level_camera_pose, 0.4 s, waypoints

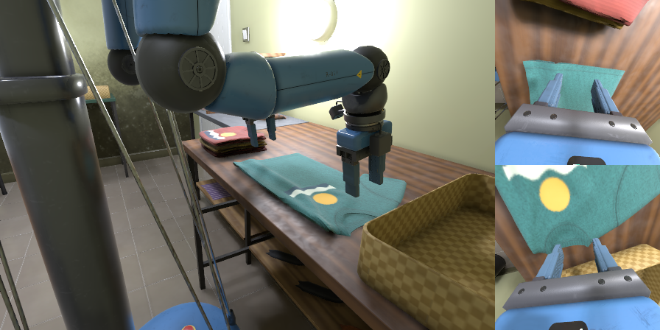R 231 243 526, 16 98 8, 87 -18 46, 56. L 45 243 869, 15 98 8, 87 -17 47, 56. Base. Camera 324, -1 35 94, 100 2 0
R558561381516598508587482546056 L511561467515598508587483547056 B500500500

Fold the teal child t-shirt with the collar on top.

R573569390502600501588497547056 L527569476502600501588498548056
